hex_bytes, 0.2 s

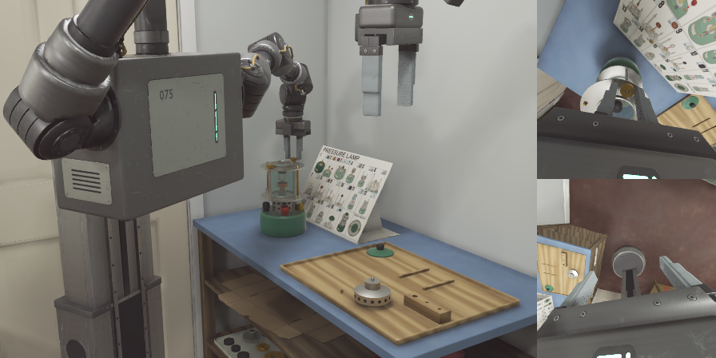R 158 85 784, 0 100 0, -53 0 -85, 110. L 77 391 1971, 1 100 1, 86 0 -51, 32. Base. Camera 639, 0 23 97, 100 2 0

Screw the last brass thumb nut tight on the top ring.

8008008008008008000008058027FC8048032C2B6A800800800
